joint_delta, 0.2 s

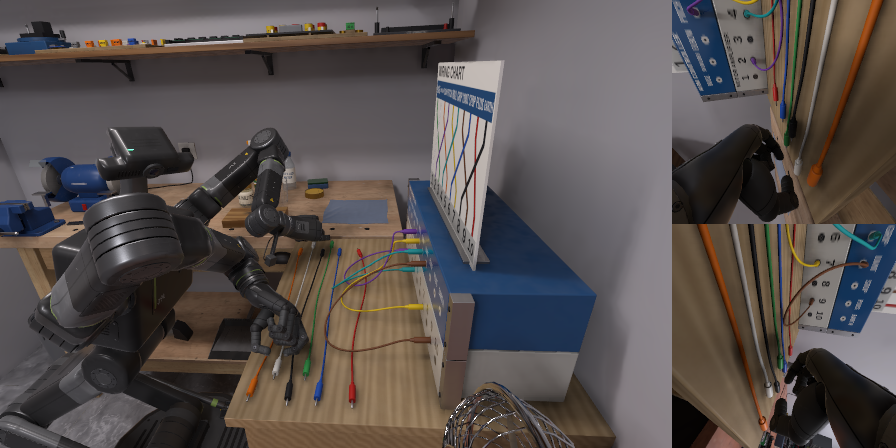R joints 147 20 -124 131 76 -105 79, 441 -216 28, 0 -81 -59, 100 0 0, 12, tips 17 28 106, 18 66 107, 6 43 74, -10 40 66, -21 39 59. L joints 143 35 -124 136 66 -109 72, 441 275 26, 0 80 -59, -100 0 -1, 14, tips 17 -27 107, 17 -66 108, 6 -45 71, -10 -40 62, -22 -39 57. Torso joints 136. Base. Camera 612 -694 513, -9 91 -41, 100 8 -4

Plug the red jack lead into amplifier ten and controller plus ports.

R538529515470512509411499t500499500i500500500m500500500r500500500l501500500 L542502520458533519425499t500499500i500499500m500501503r500500502l501500503 B500500500
